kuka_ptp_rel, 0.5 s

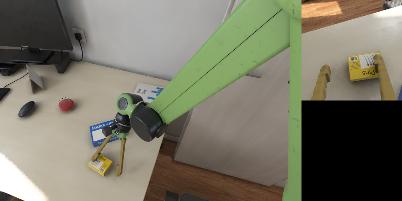R joints -63 31 155 39 98 74, 141 534 779, -62 16 -76, 17 98 7, 96. Torso joints 142. Camera -33 339 1373, 68 16 -72, 29 -96 5

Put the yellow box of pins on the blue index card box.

PTP_REL {A1 -0.14, A2 -3.05, A3 -3.22, A4 0.01, A5 -0.18, A6 0.05}
